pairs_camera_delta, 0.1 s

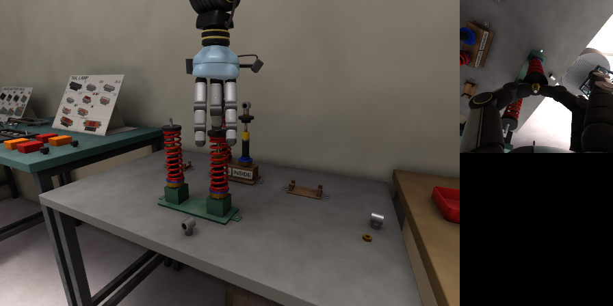R -29 -59 554, 1 95 30, 1 30 -95, 11, tips 0 -19 159, 30 106 171, 0 15 161, -30 98 175. Camera 343, 0 -95 -30

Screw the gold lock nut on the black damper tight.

position x=+0 y=+1 z=-1 rotation rx=-0.4 ry=-1.1 rz=+0.0 grip=-11 thumb thumb_x=+0 thumb_y=-1 thumb_z=+0 index index_x=+0 index_y=+0 index_z=-1 middle middle_x=+0 middle_y=-1 middle_z=+0 ring ring_x=+0 ring_y=+2 ring_z=-1
